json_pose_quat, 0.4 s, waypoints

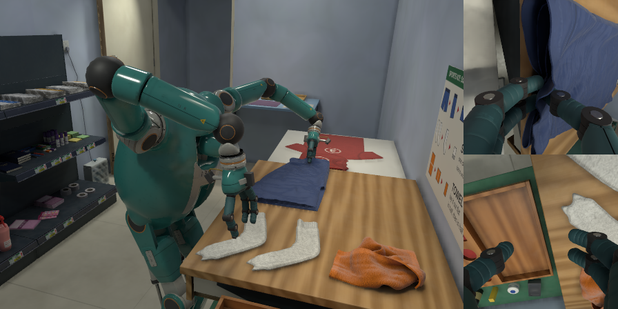R 449 -382 1022, 18 1 -98, 1 100 1, 59, tips 0 -38 146, 12 37 147, -12 38 146. L 374 526 883, 13 -70 -70, 12 -69 71, 0, tips 0 8 147, 12 -5 148, -12 -6 147. Base. Camera 776 -1109 1476, -42 85 -33, 89 45 3
{"right": {"position": [0.449, -0.382, 1.022], "rotation": [0.089, 0.006, 0.996, 0.004], "gripper": 0.059, "thumb": [0.000, -0.038, 0.146], "index": [0.012, 0.037, 0.147], "middle": [-0.012, 0.038, 0.146]}, "left": {"position": [0.374, 0.526, 0.883], "rotation": [0.383, 0.919, 0.080, 0.038], "gripper": 0.000, "thumb": [0.000, 0.008, 0.147], "index": [0.012, -0.005, 0.148], "middle": [-0.012, -0.006, 0.147]}, "base": [0.000, 0.000, 0.000]}

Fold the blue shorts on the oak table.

{"right": {"position": [0.449, -0.382, 1.023], "thumb": [0.000, -0.039, 0.146], "middle": [-0.012, 0.038, 0.147]}, "left": {"position": [0.374, 0.526, 0.882], "thumb": [0.000, -0.022, 0.129], "index": [0.012, 0.018, 0.135], "middle": [-0.012, 0.015, 0.136]}}
